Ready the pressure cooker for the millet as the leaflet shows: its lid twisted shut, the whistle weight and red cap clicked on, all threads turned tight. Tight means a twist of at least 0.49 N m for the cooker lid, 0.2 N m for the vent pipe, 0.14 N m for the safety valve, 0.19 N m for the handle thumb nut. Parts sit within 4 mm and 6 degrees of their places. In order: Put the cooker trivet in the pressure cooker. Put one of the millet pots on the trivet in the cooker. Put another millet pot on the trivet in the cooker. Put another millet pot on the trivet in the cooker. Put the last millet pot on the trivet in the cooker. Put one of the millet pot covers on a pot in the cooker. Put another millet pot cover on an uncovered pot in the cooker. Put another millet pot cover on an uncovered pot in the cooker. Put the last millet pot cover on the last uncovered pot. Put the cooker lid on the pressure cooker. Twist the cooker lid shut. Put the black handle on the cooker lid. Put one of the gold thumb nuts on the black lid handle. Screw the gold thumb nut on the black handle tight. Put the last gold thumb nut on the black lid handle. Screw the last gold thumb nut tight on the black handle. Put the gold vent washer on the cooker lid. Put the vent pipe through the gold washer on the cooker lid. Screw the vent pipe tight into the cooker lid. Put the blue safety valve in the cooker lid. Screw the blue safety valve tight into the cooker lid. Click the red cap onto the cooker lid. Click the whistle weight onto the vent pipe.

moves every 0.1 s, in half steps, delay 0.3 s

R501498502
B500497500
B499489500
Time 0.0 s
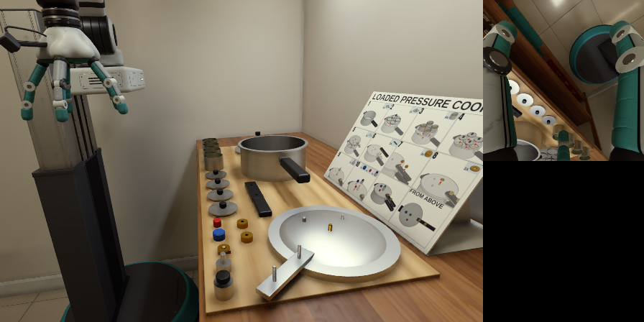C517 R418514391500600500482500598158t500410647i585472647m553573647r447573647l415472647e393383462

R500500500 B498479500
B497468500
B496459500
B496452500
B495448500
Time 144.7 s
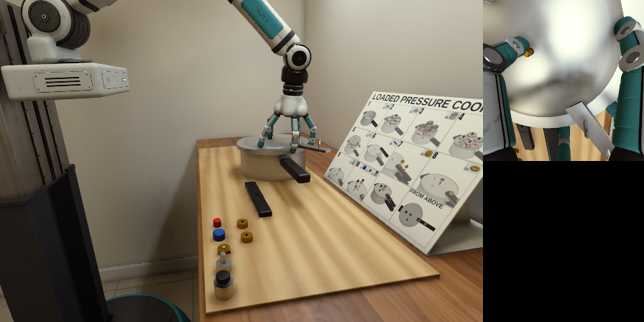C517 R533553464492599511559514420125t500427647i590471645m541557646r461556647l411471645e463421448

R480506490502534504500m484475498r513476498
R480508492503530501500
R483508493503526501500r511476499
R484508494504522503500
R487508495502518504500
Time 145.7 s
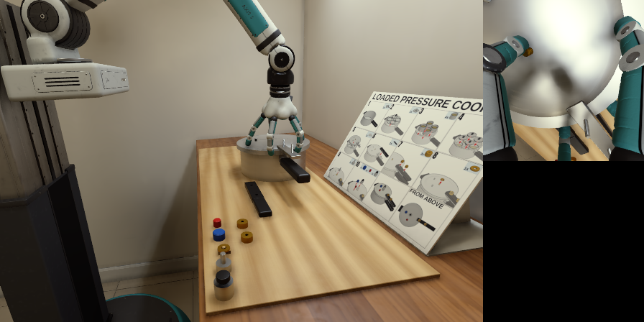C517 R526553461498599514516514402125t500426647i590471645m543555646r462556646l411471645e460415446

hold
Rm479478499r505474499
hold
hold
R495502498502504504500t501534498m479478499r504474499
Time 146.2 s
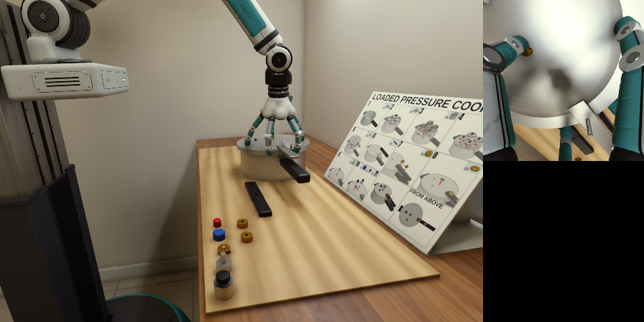C517 R526553461499599514513514402125t500426647i590471645m545555646r464556646l410471645e459414446

R497500499501500502500t501526500m484484500r507482500
R497500499t500509501m495494501r501493501
Rt500499500m501499500r501500500
Rm502499500r501501500
Rt500499500m501500500r500501500
R497498499
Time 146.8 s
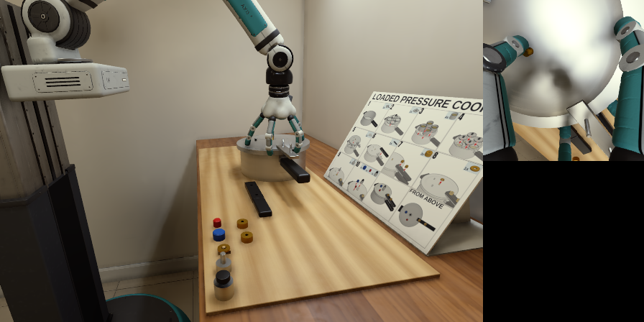C517 R526553461498599514515514402127t500425647i590471645m545556646r463557647l410471645e459414446

Rt500498500m501502500r498502500
Rt500493500i507498497m504508500r493506500l492497496
Rt500492500i513496493m503510500r489509500l487496493
Rt500495500i513496492m501507500r491506500l487496492
Rt500499500i513496491m499503500l487496491
Rt500502500i512496491l489496491
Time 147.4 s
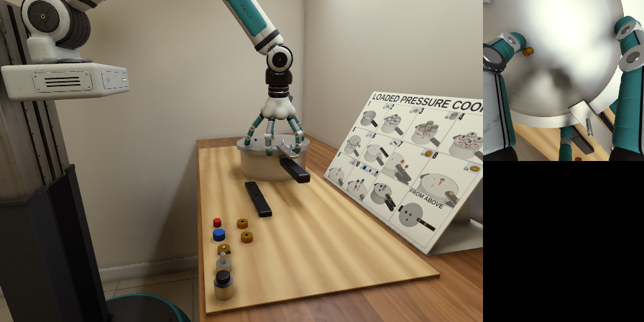C517 R525553461498599514513514402139t500419647i593470643m548561646r460562647l407470643e459414446

Rt500503500m499500500
Rt500503500i506498495l494498495
hold
hold
R497474499497500499500
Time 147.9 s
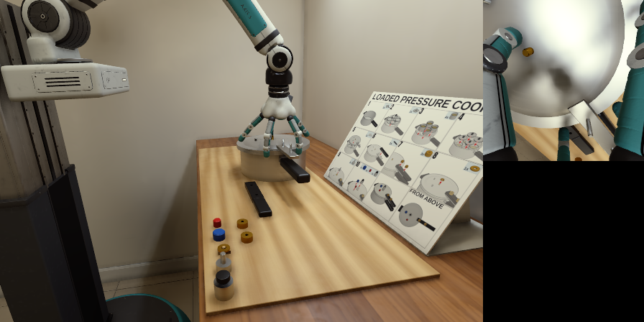C517 R526553461498599514513514402147t500418647i611464631m548566646r453566647l390464631e459414446

R497448499493500499500
R497428499490500498500
R496426495488496499500t500501500m499498500r501498500
R488436479489478496500t500504500m497495500r503496500
R480454459491454495500t500507500m495493500r505493500
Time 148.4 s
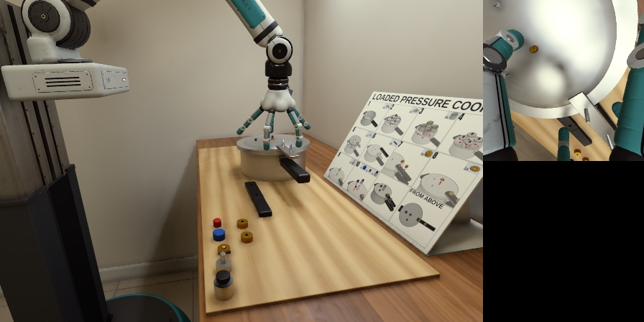C517 R525544461499599510514510401146t500419647i613463629m548565646r453566647l387463629e455408447

R471476439494432496500t500510500m493492500r506492500
R464492424496418497500t500509500m493491500r506491500
R462500421497414499500t500507500m493491500r506491500
R461500419497412499500t500505500m493490500r507490500
R462502421497410499500t500505500m493490500r507490500
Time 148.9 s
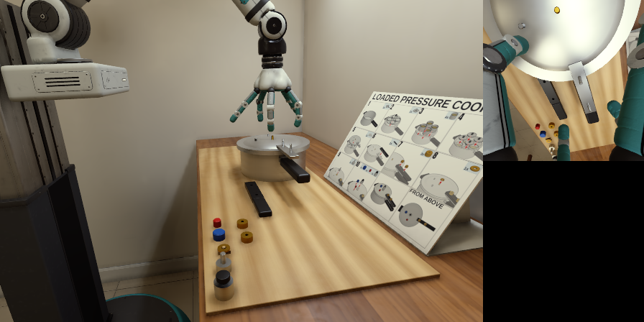C517 R519534447500600503563502423122t500430647i613463629m540555646r460556647l387463629e447399443

R462500421496410497500t500507500m493490500r507490500
R462502421497412499500t500508500m493490500r507491500
R465506426497418499500t500509500m493490500r507490500
R474528446497440499500t500508500m493490500r507490500
R485554469497464499500t500509500m493490500r507490500
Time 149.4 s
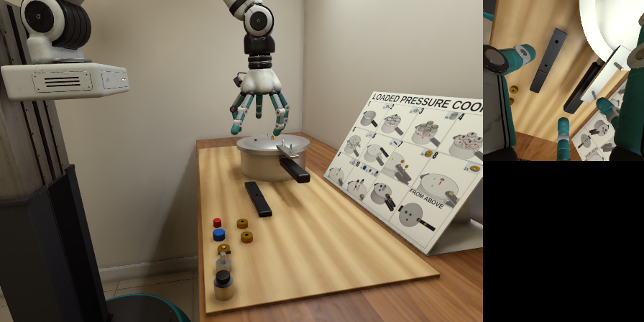C517 R510535428500600501599500485096t500439647i613463629m531542646r469543647l387463629e443395434

R492570488498484501500t500509500m493491500r507490500
R496574497t500511500m494492500r507491500
R497574499t500511500m497496500r503496500
R497574499t500512500m498497500r503496500
R497566499t500511500r501498500
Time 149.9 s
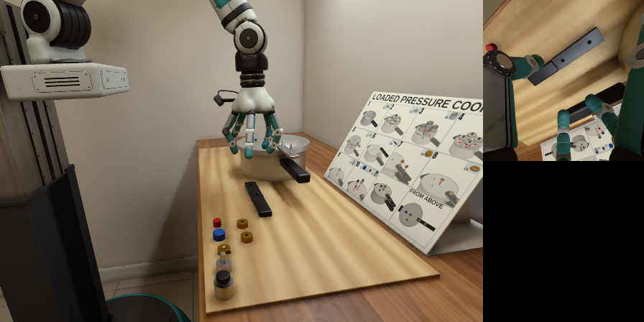C517 R506549420500600500599500517064t500452647i613463629m521529647r479529647l387463629e449402429

R498552501t500503499m498497499r503496499
R500530500t500510496i498501502m493491496r507491496l504501504
R498512501t500503500i500500499m500499500r500501500l500500499
R497500499t500507499i499500500m498497499r502497499l501500501
Rt500512496i497501502m495493497r505493497l502501502
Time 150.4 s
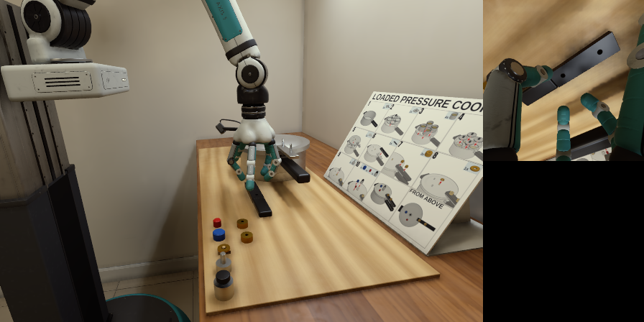C517 R507565420500600500599500516046t500466646i612463630m518524646r483524646l388464630e458413428

Rt500498501i502499499m502503501r498503501l497499497
Rt500495502l497499497
Rm505507503
hold
R498498501
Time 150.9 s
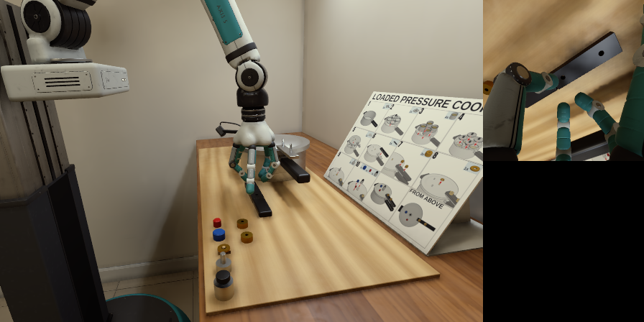C517 R506565420500600500599500516040t500471645i612463630m516522645r484522645l389464631e458413428

hold
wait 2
R500518500t500501500m499500500r500499500
R500538500t500506498i498501502m497496498r503496498l499500499
R498546501t500501500i500501500m499499500r500499500l498499498
R498542501t500503499i499500501m498498499r501498499
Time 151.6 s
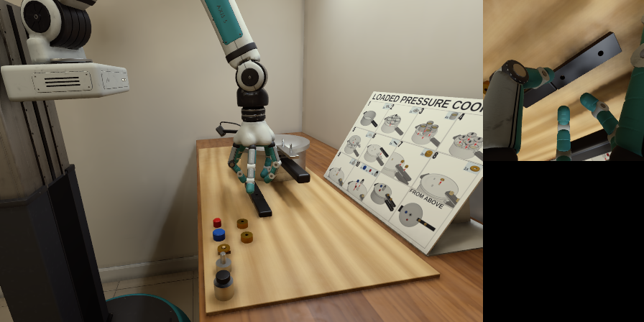C517 R507566420500600500599500516047t500468646i613463629m519525647r482526646l389464631e458414428

R498534501t500507497i496501503m496494498r504495498l501500500
R499524498t500501501i501499499m499499501r501499501l498500498
R497512499t500502501i501500499m499498501r501498501
R497504499t500496502m502502501r498502501
Rt500507497i498501502m496494497r504495497l498499498
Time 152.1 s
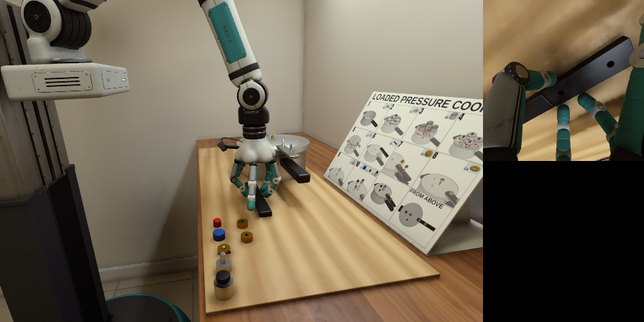C517 R507577420500600500599500516035t500475644i610464632m515521645r485521645l391464633e463422427

Rt500515493i494502505m492489494r508489494l502500501
Rt500502501i501500499m499498501r501499501l497499497
Rt500501500i501499499m500499500r499500501l497499497
R497494499t500508496i498500501m496493497r503494497l497499498
R497474499t500516491i494502505m492488493r507488493l502500501
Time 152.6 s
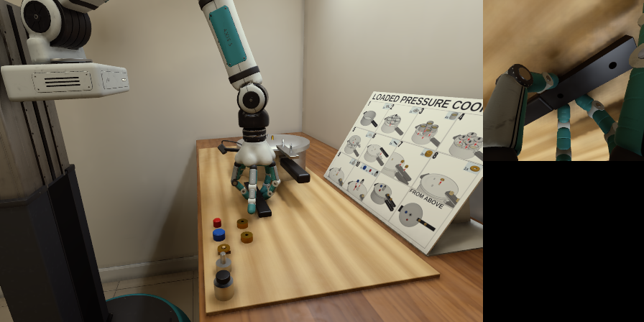C517 R507577420500600500599500516032t500476645i609465633m514520645r486520645l393465634e463422427

R498448501t500516491m492488493l505502504
R498428501t500517492i494502505m493487493r507488494l506502505
R498420501t500516492i494502504l506502505
R497418499i494502504l506502504
R497418499t500516491i494502504l504501503
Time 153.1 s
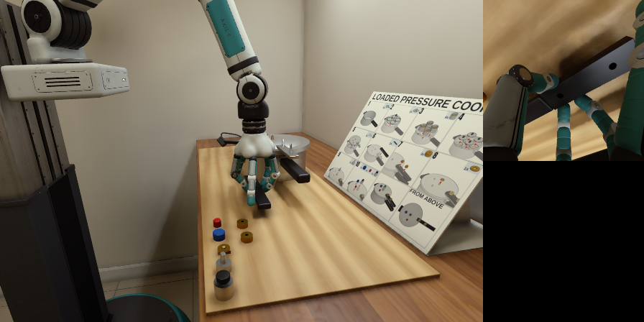C517 R507566420501600500599499516031t500477645i604466636m512520645r487519645l395466636e459415428

R499420498i493502504m494487493
R499420498i493502504l503501502
R500420500i493502504m494486493l501500501
R504422503i494502503r506488494
R527436516l500500499
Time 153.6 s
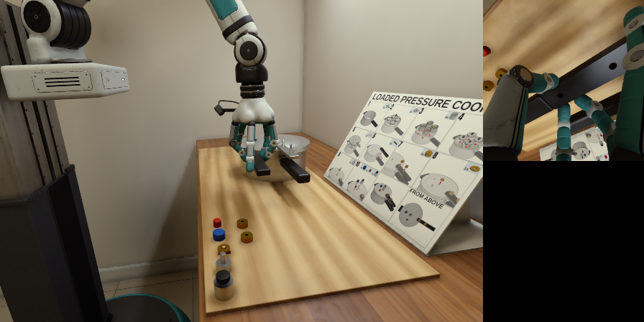C517 R507545420501600500599499516030t500477645i594469642m513519645r487519645l401468641e448401430

R556454529
R583474540l501501501
R595486545r505487494l505502503
R582494541
R559496530m495486493l501500501
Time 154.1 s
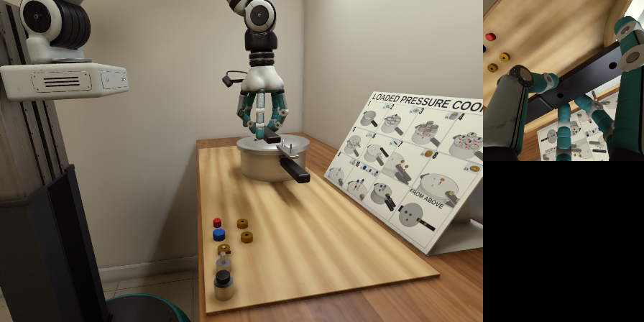C517 R518532426500600500599500516030t500477645i590471645m513519645r487519645l402468641e445398433

R529496515l501500500
R509496505
Rl497499498
R499498498
hold
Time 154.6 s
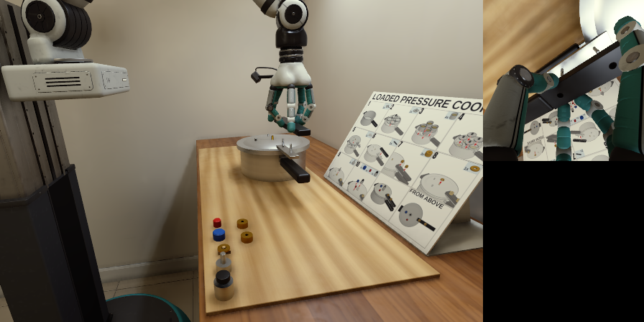C517 R531531433500600500599500516030t500477645i590471645m513519645r487519645l407470644e452404436

hold
R499516498497500499500
R502534499496500500500
R502544499
R502542499
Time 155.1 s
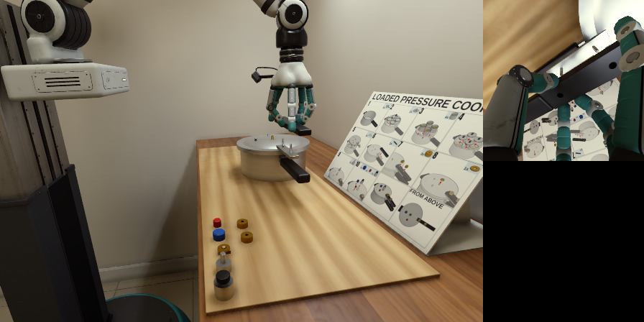C517 R532533432501600499599499516030t500477645i590471645m513519645r487519645l402468641e453405436

R497530499499500498500
R497518499
R497512499
R497512499
hold
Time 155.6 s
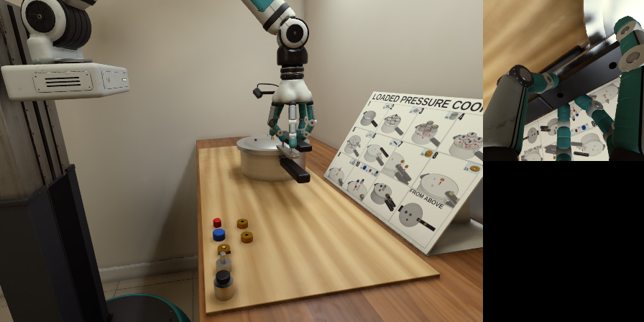C517 R532543432501600498599500516030t500477645i590471645m513519645r487519645l401468641e457410437

Rt500517491m496486493r504487493
hold
hold
R497512499
R499524498
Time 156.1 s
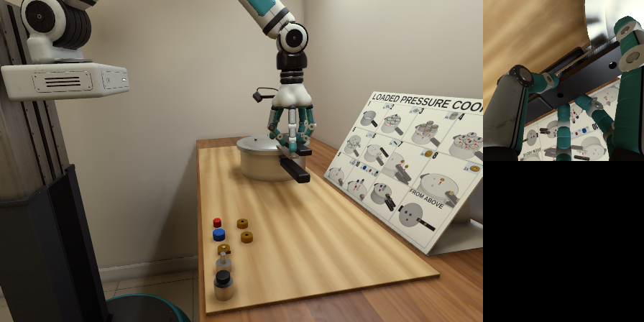C517 R532544432501600498599500516030t500476645i590471645m513519645r487519645l401468641e458411437

R499524498
R499514498
R497506499
hold
Rr503487494
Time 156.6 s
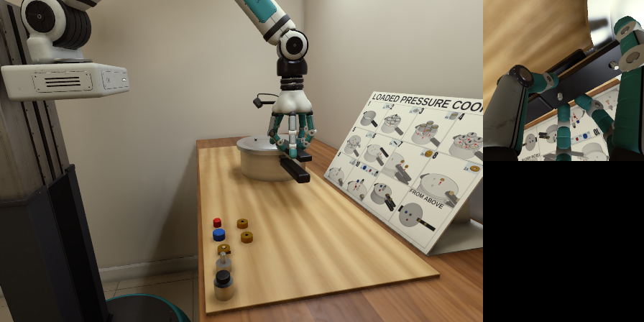C517 R532549432501600498599500516030t500476646i590471645m513518645r487519645l401468641e460414437

hold
R497500499t500513493m497490496r503491496
Rt500505498m499496499r501497499
Rt500499500m501500500r500501500l499500500
hold
Rt500499500m501500500r499500500
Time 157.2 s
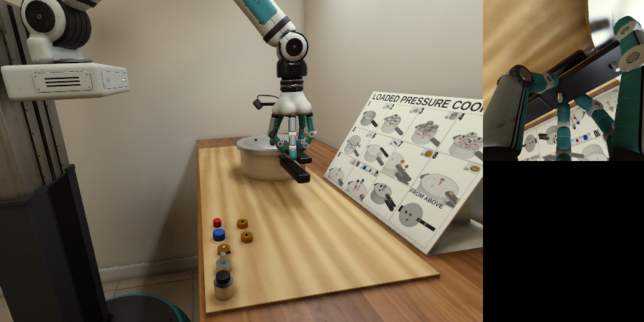C517 R532549432501600498599500516031t500476646i590471645m513519645r487519645l401468641e460414437

Rm501501500r499500500
Rt500498500m502502500r498501500l501500501
Rr498502500
Rl501500501
Ri505498497m501501500l497499498
R498494501t500499500i512496493m501502501r499501501l493498495
